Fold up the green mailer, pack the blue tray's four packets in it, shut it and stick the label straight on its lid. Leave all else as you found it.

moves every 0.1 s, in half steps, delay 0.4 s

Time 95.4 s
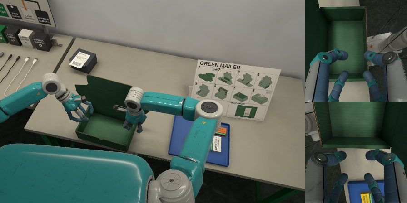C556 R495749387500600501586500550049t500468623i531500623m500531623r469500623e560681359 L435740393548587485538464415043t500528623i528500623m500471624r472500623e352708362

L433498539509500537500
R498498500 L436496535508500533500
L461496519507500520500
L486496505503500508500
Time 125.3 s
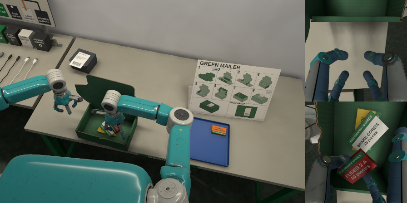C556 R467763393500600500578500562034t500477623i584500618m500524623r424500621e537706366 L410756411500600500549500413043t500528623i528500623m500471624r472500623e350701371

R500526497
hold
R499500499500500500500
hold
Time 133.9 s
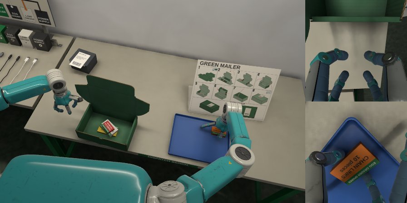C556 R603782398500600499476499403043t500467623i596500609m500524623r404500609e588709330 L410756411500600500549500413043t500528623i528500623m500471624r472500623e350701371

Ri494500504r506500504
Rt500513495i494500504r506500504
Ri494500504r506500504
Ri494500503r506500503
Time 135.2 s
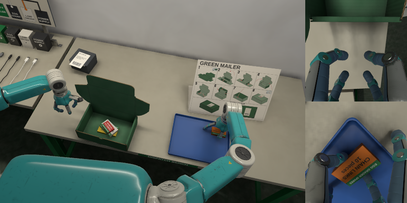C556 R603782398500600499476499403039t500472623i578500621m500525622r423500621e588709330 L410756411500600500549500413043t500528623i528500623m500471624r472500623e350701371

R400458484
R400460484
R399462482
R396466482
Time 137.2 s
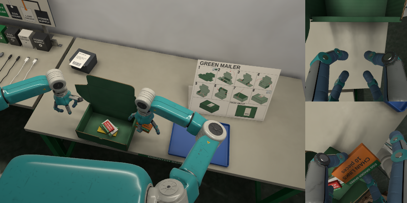C556 R501754390500600500452500413039t500472623i576500622m500525622r424500621e564708355 L410756411500600500549500413043t500528623i528500623m500471624r472500623e350701371

R407536524
R421544521
R439548519
R466548510
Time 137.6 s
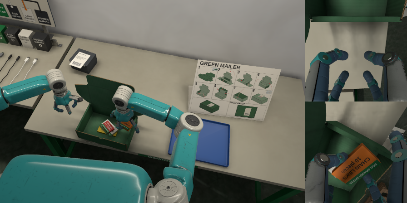C556 R478757394500600499445499416039t500472623i576500622m500525622r424500621e543710364 L410756411500600500549500413043t500528623i528500623m500471624r472500623e350701371

R489542502
R500524497
R500506497
hold
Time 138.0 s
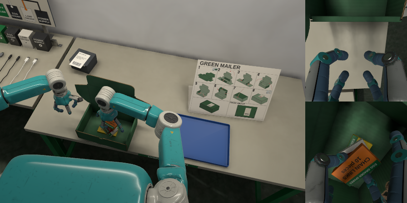C556 R461767399500600499445499416039t500472623i576500622m500525622r424500621e525713366 L410756411500600500549500413043t500528623i528500623m500471624r472500623e350701371

hold
hold
hold
Rt500507498m500490497
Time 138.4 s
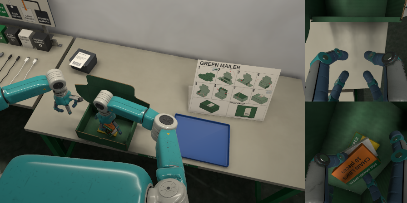C556 R459773400500600500446499416039t500472623i576500622m500525622r424500621e522716365 L410756411500600500549500413043t500528623i528500623m500471624r472500623e350701371

Rt500499500m500499500
Rt500498500m500501500
Rt500497500m500502500
Rt500497500m500503500
Rt500494500i506500497m500508500r494500497
Rt500496500i512500493r489500494
Rt500498500r485500491
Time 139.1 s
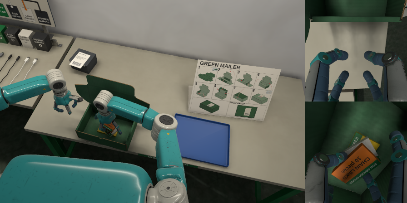C556 R459773400500600499446499416043t500470623i576500622m500526623r424500621e522716365 L410756411500600500549500413043t500528623i528500623m500471624r472500623e350701371

Ri511500493m500503500
Ri510500493r492500494
R500488497500498500500i508500494r494500496
R500470497500490500500i505500496
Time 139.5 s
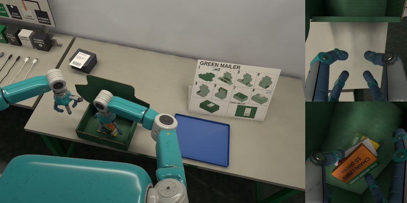C556 R459773400500600499446499416055t500465623i583500618m500533623r418500618e523716365 L410756411500600500549500413043t500528623i528500623m500471624r472500623e350701371

R500462497500480500500r497500498
R500470494500470500500r498500498
R503480492500464500500i501500499
R506486489500462500500
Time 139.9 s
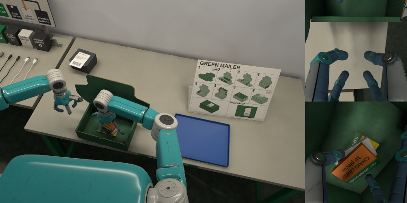C556 R459771400500600499447499415056t500465623i594500610m500535623r407500611e523716365 L410756411500600500549500413043t500528623i528500623m500471624r472500623e350701371

R506486489500462500500
R506486486500462500500
R508486485501462501500
R508488485501462501500
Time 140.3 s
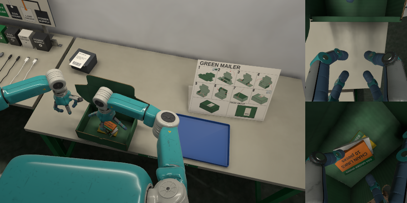C556 R460766399500600499468499405056t500465623i596500609m500535623r404500609e524712366 L410756411500600500549500413043t500528623i528500623m500471624r472500623e350701371

R509488483500462500500
R509488483500462500500
R509490483500462500500
R509490483500462500500
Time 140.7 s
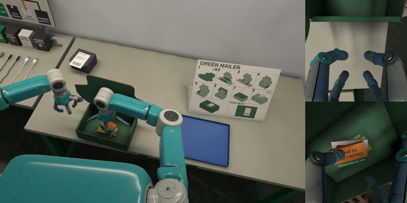C556 R461764395500600500500500400056t500465623i595500610m500535623r404500608e528710366 L410756411500600500549500413043t500528623i528500623m500471624r472500623e350701371

R512490483500462500500
R512490483500462500500
R510492485500462500500
R510492485500462500500
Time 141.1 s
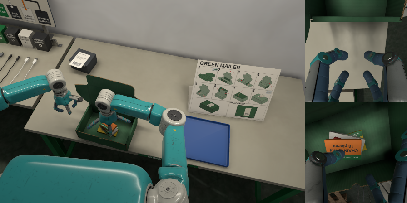C556 R463762393500600500524500403056t500465623i595500610m500535623r404500608e530708367 L410756411500600500549500413043t500528623i528500623m500471624r472500623e350701371

R512492486500462500500
R513492488500462500500
R513492488500462500500
R513492488500462500500
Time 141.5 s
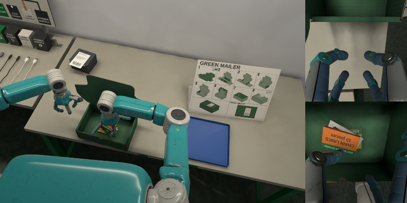C556 R466761389500600500551500414056t500465623i595500610m500535623r404500608e533707367 L410756411500600500549500413043t500528623i528500623m500471624r472500623e350701371

R515492489500464500500
R516494491500464500500
R516496493500462500500
R516496493500462500500
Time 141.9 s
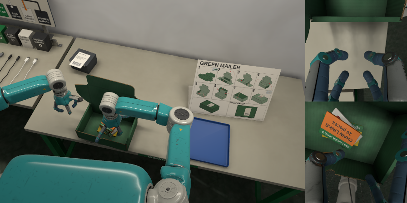C556 R468760387500600500574500432056t500465623i595500610m500535623r404500608e537705366 L410756411500600500549500413043t500528623i528500623m500471624r472500623e350701371

R517494492500462500500
R519494494500462500500
R519496496500462500500 L519502496
R520496498500462500500 L551510493
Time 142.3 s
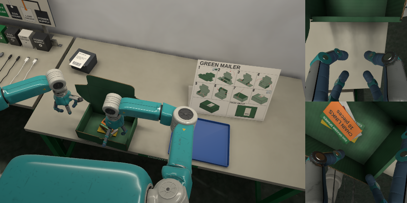C556 R472759386500600500590500456056t500465623i595500610m500535623r404500608e540704366 L410756411500600500549500413043t500528623i528500623m500471624r472500623e350701371

R521496499499462501500 L571516491
R523498498499462501500 L574520491
R523498498501462501500 L555528492
R521496499501462501500 L531542495503502500500
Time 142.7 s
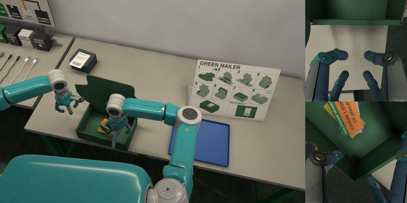C556 R476758385501600500599499483056t500465623i595500610m500535623r404500608e544702365 L412757411500600500549499413043t500528623i528500623m500471624r472500623e351702372

R523496501500462500500 L513554496
R523496501500462500500 L503558497
R525496501500462500500 L500546497500502500500
R525496501500464500500 L499520499
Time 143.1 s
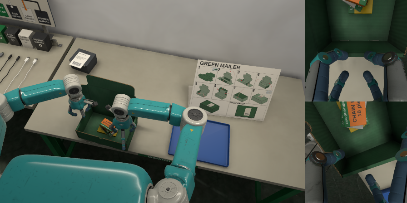C556 R481758385500600500599500512056t500465623i595500610m500535623r404500608e549701364 L426763410500600500549500413043t500528623i528500623m500471624r472500623e362705375

R520496501500472500500
R508496500500486500500
R501498499
hold
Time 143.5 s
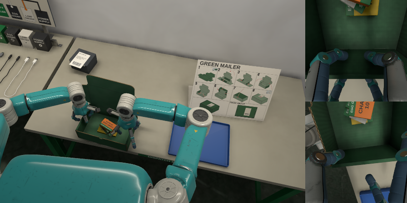C556 R486758385500600500591500542056t500465623i595500610m500535623r404500608e554699362 L427774410500600500548500412043t500528623i528500623m500471624r472500623e365711375

hold
hold
hold
hold
R499496496
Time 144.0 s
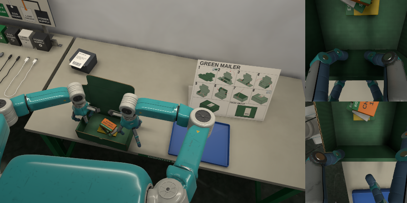C556 R488758386500600500588500548056t500465623i595500610m500535623r404500608e555699362 L427774410500600500548500412043t500528623i528500623m500471624r472500623e365711375

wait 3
Rt500498501i501500500m500502501r501500501
Rt500489503i495500504m500511503r506500506
Rt500477503i486500510m500525503r515500511
Rt500471500i481500512m500533500r520500513
Rt500474497i482500510m500528497r518500510
Rr512500506
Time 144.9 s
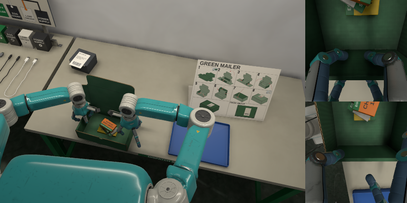C556 R487758385500600500588500548058t500464624i595500610m500536623r404500609e555699362 L427774410500600500548500412043t500528623i528500623m500471624r472500623e365711375

Rt500492498
hold
hold
R504504510t500501500i498500500m500498500r502500500 L501502499
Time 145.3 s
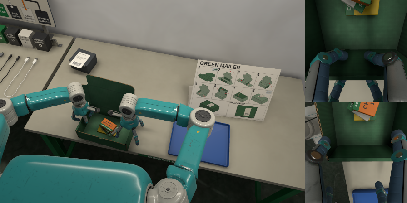C556 R487758385500600500588500548125t500431624i575500622m500570624r425500622e555699362 L427774410500600500548500412043t500528623i528500623m500471624r472500623e365711375

R508510523t500511500i489500500m500490500r510500500 L501506499
R509512527t500512500i488500500m500488500r512500500 L501508499
R508512526t500511500i489500500m500489500r511500500 L501508499
R505514520t500507500i489500500m500489500r510500500 L500506497
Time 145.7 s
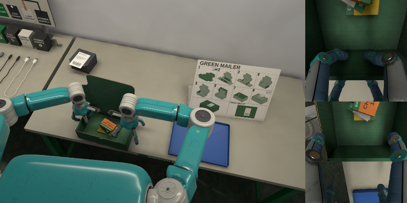C556 R488758386500600500588500548126t500428623i573500623m500572623r427500623e555699362 L427774410500600500548500412043t500528623i528500623m500471624r472500623e365711375

R505520514t500506500i489500500m500489500r511500500 L500506497
R504528507i489500500m500489500r511500500
R501532501t500505500i489500500m500489500r511500500
R499534499t500506500i488500500m500489500r511500500
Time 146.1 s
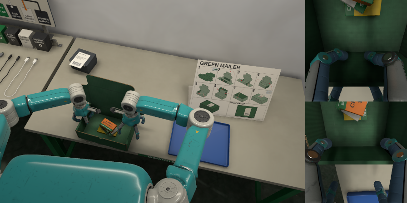C556 R489761391500600500588500548105t500440624i560500623m500559623r440500624e555700362 L427777410500600500548500412043t500528623i528500623m500471624r472500623e365712374

R500536497t500508500i488500500m500489500r511500500
R500538497t500509500i488500500m500488500r512500500
R499534499t500509500i488500500m500488500r512500500
R500520497t500508500i488500500m500487500r513500500
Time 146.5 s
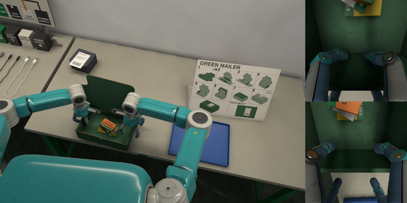C556 R490768393500600500588500548087t500447624i547500623m500547623r452500624e554703361 L427778409500600500548500412043t500528623i528500623m500471624r472500623e366713374

Rt500512500i494500500m500494500r511500500
Rt500512500i494500500m500494500r506500500
Rt500513499i496500499r504500499
Rt500503498i493500498m500493498r506500498
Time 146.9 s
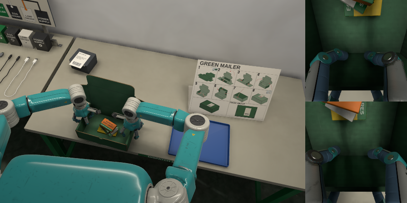C556 R490776393500600500588500548063t500457624i534500623m500534624r465500624e553708361 L427777409500600500548500412043t500528623i528500623m500471624r472500623e366713374

Rt500506498i487500496m500487496r512500496
Rt500505500i496500500m500495500r505500500 Lt500495499i496500500m500506499r504500500
Rt500503501i498500501m500497501r503500501 Lt500495499
Rt500503501i499500502m500499502r501500502 Lt500495500i496500500m500506500r504500500
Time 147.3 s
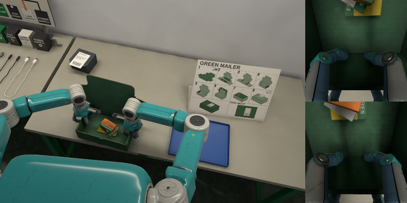C556 R490776393500600500588500548041t500472623i526500623m500526623r475500623e553708361 L427777410500600500548500412043t500528623i528500623m500471624r472500623e366713374

Rt500504501m500496501r503500501 Lt500496500i496500500m500505500r505500500
Rt500505500i496500500m500495500r504500500 Lt500496500i496500500m500505500
Rt500505500i495500500m500494500r505500500 Lt500495500i496500500m500505500r505500500
Rt500506500i495500500m500494500r505500500 Li495500500m500505500r505500500
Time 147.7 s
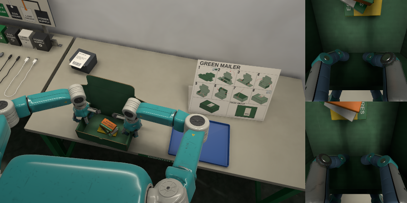C556 R490776393500600500588500548031t500475623i520500623m500520623r480500623e553708361 L427777409500600500548500412034t500524623i524500623m500476623r475500623e366713374

Rt500505500i501500500m500494500r505500500 Lt500501500i495500500m500505500r505500500
Rt500505500i501500500m500495500r505500500 Li495500500m500505500r505500500
Rt500506497i490500496m500490495r509500496 Li501500500m500505500r505500500
Rt500516490i474500485m500476483r522500485 L499498499i501500500m500506500r505500500
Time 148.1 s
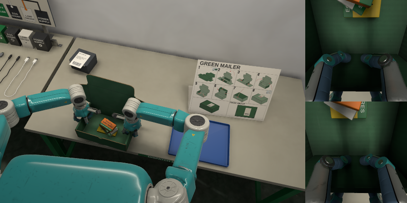C556 R490776393500600500588500548021t500480623i517500623m500515624r484500623e553708361 L427777409500600500548500412025t500520623i521500623m500481623r480500623e366713374

Rt500521487i468500479m500471477r527500479 Lm500506500r505500500
Ri471500480m500473479 Lr505500500
Rt500518489r525500482 Lt500493497i489500495m500510494r509500495
Lt500483492i475500486m500523484r522500485
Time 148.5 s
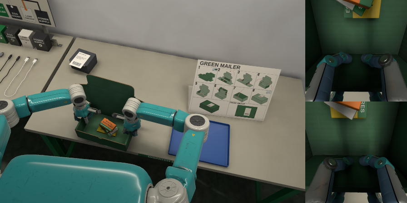C556 R490776393500600500588500548014t500484623i516500623m500511624r489500623e553708361 L427777409500600500548500412021t500521623i519500624m500486624r485500623e366713374

Lt500479488i469500480m500527477r526500479
R499490499t500519488i470500479m501472478r526500480 L500490497t500483490i472500482m500525480r523500482
R499468499t500518489i472500481m501473480r525500482 L500466497t500484491
R500446500t500519488i470500479m501472478r526500480 L500446497
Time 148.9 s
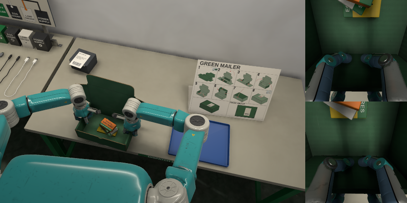C556 R490776393500600500588500548010t500486622i514500622m500510623r490500622e553708361 L427778409500600500548500412014t500519622i518500623m500491623r491500622e366713374

R503450503501494499500t500521485i467500474m501469473r529500476 L500448489500494500500
R504464504500488500500t500520487i469500477m501470476r527500478 L498464480500488500500t500482489i469500478m500528476r526500479
R504480507500484500500t500521486i467500474m501469473r529500476 L498480474500484500500t500480487i467500475m500531472r529500475
R505490509500482500500t500523484i465500471m501466469r532500472 L498492469499480499500t500478485i464499471m500533468r531499471
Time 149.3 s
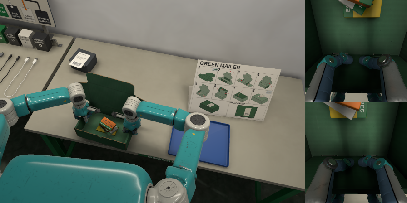C556 R490772393500600500588500548010t500486622i514500622m500510623r490500622e553707361 L427773410500600501548501412010t500516621i517500622m500492622r492500621e365712374

R505496511501480501500t500524483i464500469m501465467r533500470 L498496466499478499500i464499471m500533469
R504496510501482501500m501465467 L498496469500480500500i464499471r531499472
R501496504500488500500m501465467 L499498482i464499471r531499472
L499498493
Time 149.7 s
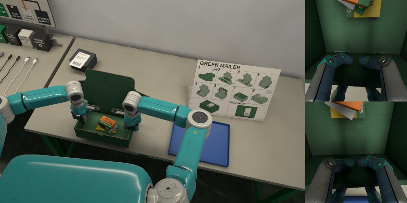C556 R491766395501600500583499556010t500487621i514500622m500510623r490500622e554702362 L427767405499600500556501417010t500516621i516500622m500492622r492500621e363708375

L499496499500498497500
hold
Li464499470r531499472
L500496497500500500500i464499470r531499472
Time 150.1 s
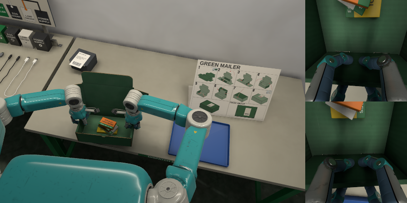C556 R491766397501600500576500565010t500487621i514500622m500510623r490500622e554702362 L426768401499600500564501423010t500516621i516500622m500492622r492500621e360709374

Li464499470r530499472
Li464498470r530498472 B504500500
Rm501465467 Li464498470r530498472 B516500501
R501498501m501465467 L500498503i464498470r530498472 B531500501
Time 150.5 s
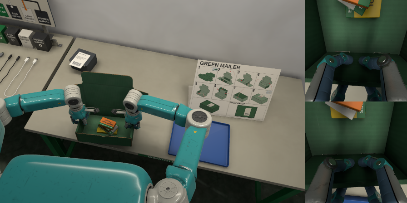C556 R491766397501600500576499565009t500487621i514500622m500510623r490500622e553702362 L426768400500600500565500424010t500516621i516500622m500492622r492500621e360709374

Rm501465467 Li464498470r530498472 B543500501
Rm501465467r533501470 Li464498470r530498473 B552500501
Rt500523484m501465467r533501470 Li464498470r530498473 B556500502
Rm502465467r533501470 Li464498470r530498473 B555500502
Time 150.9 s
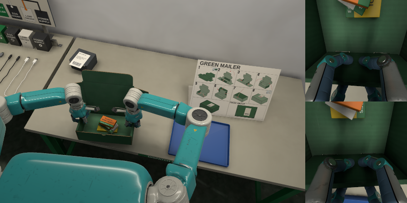C556 R492766403501600501576499565009t500487621i514500622m500510623r490500622e554702369 L427767407500600501565501424010t500516621i516500622m500492622r492500621e361709381

Rm502465467r533501470 Li464498470r530498473 B548500502
R500496497501500501500i464501468m502465466r533501470 Li464498470m499533469r530498473 B538500502
Ri464501468m502465466r533501470 Li464498470m499533469r530497473 B524500502
R500494492i464501468m502465466r533501470 Li464497470m499533469r530497473
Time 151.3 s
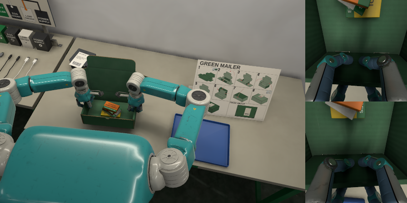C556 R494766424501600500576500565009t500487621i514500622m500510623r490500622e556702386 L429768428500600500564500423010t500516621i516500622m500492622r492500621e362709398

Ri463501468m502465466r533501470 Li464497470m499533469r530497473
Ri463501468m502465466r533501470 Li464497470m499533469r530497473
Rt501523484i463501468m502465466r533501470 Li464497470m499533469r530497473
Rt501523484i463501468m502465466r533501470 Li464497470m499533469r530497473
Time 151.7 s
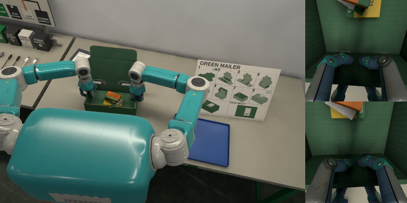C556 R495767438500600500576500565010t500487621i514500622m500510623r490500622e557702402 L430768442500600500565500424010t500516621i516500622m500492622r492500621e363709414

Rt501523484i463501468m502465466r533501470 Li464497469m499533469r530497473
Rt501523484i463501468m502465466r533501470 Li464497469m499533469r530497473
Rt501523484i463501468m502465466r533501470 Lt500479486i464497469m499533469r530497473
Rt501523484i463501468m502465466r533501470 Li464497469m499533469r530497473
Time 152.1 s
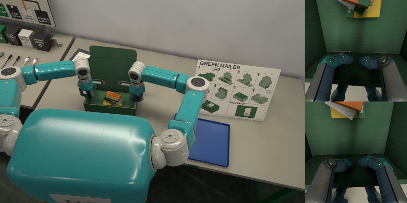C556 R494766438500600500576500565010t500487621i514500622m500510623r490500622e557702403 L429768442500600500565500424010t500516621i516500622m500492622r492500621e363709414

Rt501523484i463501468m502465466r533501470 Li463497469m499533469r530497473
R500496497t501523484i463501468m502465466r533501470 L500496497i463497469m499533469r530497473 B500500500 E505500
Rt501523484i463501468m502465466r533501470 Li463497469m499533469r530497473 E524498
Rt501523484i463501468m502465466r533501470 Li463497469m499533469r530497473 E554496
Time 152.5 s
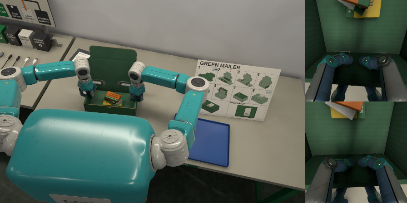C556 R494766438500600500576500565010t500487621i514500622m500510623r490500622e557702403 L429768441500600500565500424010t500516621i516500622m500492622r492500621e363709414

Rt501523484i463501468m502465466r533501470 Li463497469m499533469r530497473 E588494
Rt501523484i463501468m502464466r533501470 Li463497469m499533469r530497473 E617492
Rt501523484i463501467m502464466r533501470 Li463497469m499533469r530496473 E635490
Ri463501468m502464466r533501471 Li463497469m499533469r530496474 E638490
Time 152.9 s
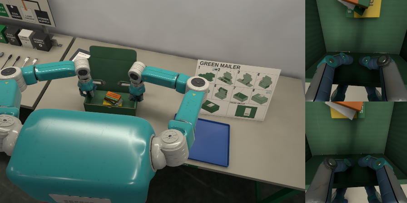C556 R494766438500600500576500565009t500487621i514500622m500510623r490500622e557702403 L429768441500600500565500424010t500516621i516500622m500492622r492500621e363709414

Ri463501468m502464466r533501471 Li463497469m499533469r530496474 E628491
Rt501523485i463501468m502464466r533501471 Li463497469m499533469r530496474 E604493
Rt501522485i463501468m502464466r533501471 Li463496469m499533469r530496474 E570495
Rt501522485i463501468m502464466r533501471 Lt500479487i463496469m499533469r530496474
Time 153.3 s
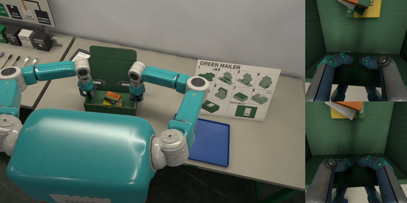C556 R494766438500600500576500565009t500487621i514500622m500510623r490500622e557702403 L429768441500600500565500424010t500516621i516500622m500492622r492500621e363709414

Rt501522485i463501468m502464466r533501471 Li463496469m499533469r530496474
Rt501522485i463501468m502464466r533501471 Li463496469m499533469r530496474
Rt501522485i463501468m502464466r533502471 Li463496469m499533469r530496474
Rt501522485i463501467m502464466r533502471 Li463496469m499533469r530496474
